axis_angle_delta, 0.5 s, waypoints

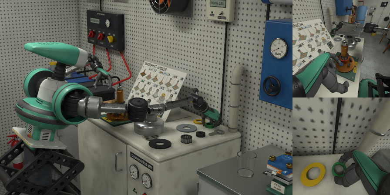R 802 -402 829, 21 35 -91, 86 -51 0, 47, tips 15 15 125, 24 77 125, 7 77 126, -9 40 59, -21 40 54. L 435 129 966, -44 -39 -80, -64 77 -3, 44, tips 15 -7 120, 15 -87 121, 7 -43 74, -10 -40 66, -21 -39 60. Base. Camera -666 -1875 1595, 55 78 -29, 82 -58 0

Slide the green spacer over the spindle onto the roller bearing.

right position: -4.9 5.6 5.7; rotation: 0.04 -0.04 1.00 6.5; gripper: 3.3; thumb: 0.1 1.4 -0.2; index: -0.1 -0.8 -0.1; middle: 0.0 -0.8 -0.1; ring: -0.1 0.2 -0.3; little: 0.0 0.1 -0.3
left position: 0.0 0.0 0.0; gripper: 4.3; thumb: 0.0 0.0 0.0; index: 0.0 0.1 0.0; middle: 0.0 0.0 0.0; ring: 0.0 -0.1 0.0; little: 0.0 0.0 0.0
base: 0.0 0.0 0.0
